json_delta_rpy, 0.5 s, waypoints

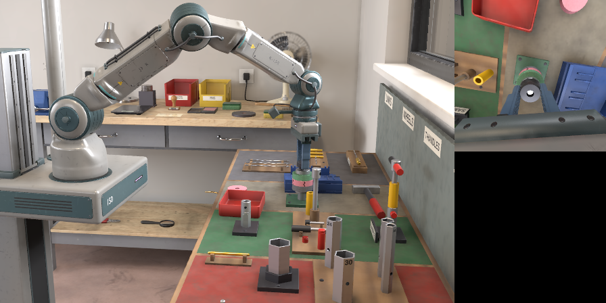R 638 193 117, 0 -1 -100, -36 93 0, 34. Base. Camera 756 -1313 522, -21 95 -24, 98 22 0

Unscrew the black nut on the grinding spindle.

{"arm": {"position": {"x": -0.1, "y": 1.0, "z": -0.1}, "rotation": {"roll": 0.0, "pitch": 0.0, "yaw": 3.7}, "grip": 0.45}, "base": {"forward": 0.1, "left": 0.0, "turn_left": 0.0}}
